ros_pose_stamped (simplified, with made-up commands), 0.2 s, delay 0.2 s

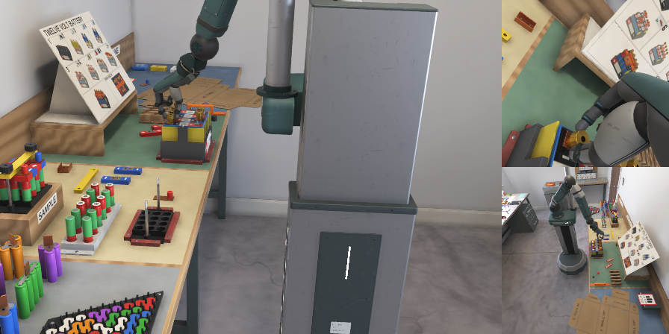R 304 464 952, 13 -5 -99, 31 95 0, 8, tips 8 29 125, 17 60 126, 7 44 71. Base. Camera -1255 207 1431, 93 1 -37, 3 -100 4
pose: {position: {x: 0.3042, y: 0.4638, z: 0.9523}, orientation: {x: 0.158, y: 0.985, z: -0.012, w: 0.068}}
gripper: {position: 0.0079}
thumb: {thumb_x: 0.0084, thumb_y: 0.0295, thumb_z: 0.1247}
index: {index_x: 0.0167, index_y: 0.0603, index_z: 0.1256}
middle: {middle_x: 0.0068, middle_y: 0.0444, middle_z: 0.0705}
base: {forward: 0.0000, left: 0.0000, turn_left: 0.000}

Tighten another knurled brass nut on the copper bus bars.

pose: {position: {x: 0.3076, y: 0.4617, z: 0.9531}, orientation: {x: 0.161, y: 0.985, z: -0.013, w: 0.068}}
gripper: {position: 0.0102}
thumb: {thumb_x: 0.0058, thumb_y: 0.0301, thumb_z: 0.1248}
index: {index_x: 0.0250, index_y: 0.0631, index_z: 0.1253}
middle: {middle_x: 0.0068, middle_y: 0.0444, middle_z: 0.0698}
base: {forward: 0.0001, left: 0.0000, turn_left: -0.001}
